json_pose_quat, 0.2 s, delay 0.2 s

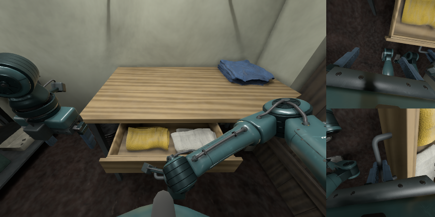R 316 -34 700, 35 1 -94, 94 2 35, 12. L 332 263 889, 8 1 -100, -7 -100 -1, 110. Base. Head 0 38. Camera 115 0 1181, 79 0 -61, 0 -100 0
{"right": {"position": [0.316, -0.034, 0.700], "rotation": [0.122, 0.689, 0.703, 0.129], "gripper": 0.012}, "left": {"position": [0.332, 0.263, 0.889], "rotation": [0.006, -0.999, 0.035, -0.039], "gripper": 0.110}, "base": [0.000, 0.000, 0.000], "head": [0.002, 0.663]}

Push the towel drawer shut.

{"right": {"position": [0.368, -0.033, 0.698], "rotation": [0.166, 0.683, 0.691, 0.169], "gripper": 0.007}, "left": {"position": [0.333, 0.263, 0.889], "rotation": [0.005, -0.999, 0.035, -0.038]}}
